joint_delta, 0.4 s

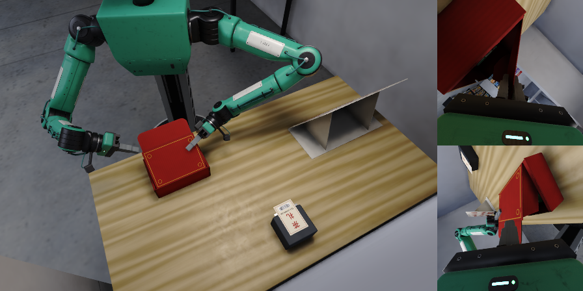R joints 41 30 -35 109 93 -82 60, 521 -49 995, -13 80 -59, -14 -60 -79, 0. L joints 87 60 -134 133 126 39 63, 469 139 919, 68 -69 -25, 53 21 82, 8. Torso joints 640. Base. Camera 1037 275 1777, -56 -1 -83, 2 100 -3

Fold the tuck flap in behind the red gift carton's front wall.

R602428370572364429546500 L494501503499488504506492 B500500500
